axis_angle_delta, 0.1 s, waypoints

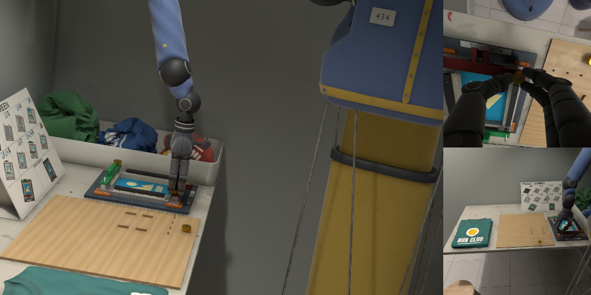R 185 -557 72, 0 0 -100, 91 41 0, 13, tips 0 -18 177, 15 18 178, -15 17 178. Camera 2032 233 803, -90 -33 -28, -38 91 15

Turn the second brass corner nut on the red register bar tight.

position: 0.0 0.2 0.1; rotation: 0.00 0.00 -1.00 34.8; gripper: 0.0; thumb: 0.0 1.2 -0.5; index: 0.0 -0.9 -0.3; middle: 0.0 -0.8 -0.3
